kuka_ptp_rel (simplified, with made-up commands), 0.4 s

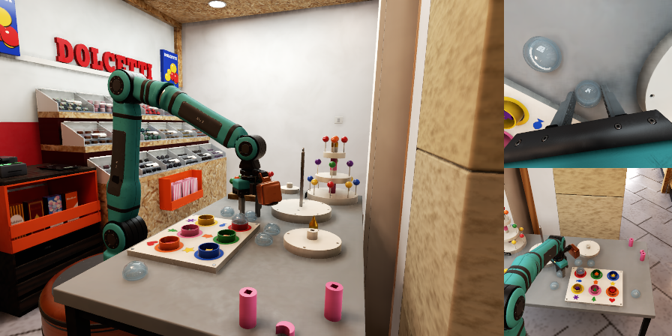R joints -18 1 116 0 63 40, 604 171 800, 0 0 -100, 37 93 0, 47. Camera 1222 -545 1101, -64 75 -15, 76 65 1

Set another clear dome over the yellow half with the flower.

PTP_REL {A1 0.28, A2 -0.92, A3 -1.24, A4 0.00, A5 2.15, A6 -0.29}
GRIP(43.5)
